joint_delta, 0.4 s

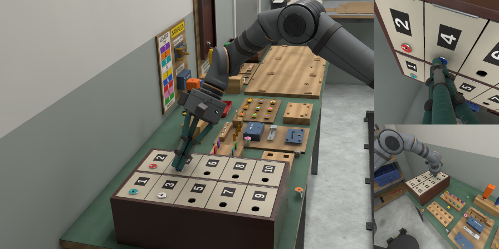R joints -38 55 50 79 32 55 -24, 715 107 155, 35 45 -82, -51 -64 -57, 3. Torso joints 788. Base. Camera 315 1107 755, 31 -85 -41, -95 -32 -6

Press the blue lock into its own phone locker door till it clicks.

R476558412607433494461531 B500500500
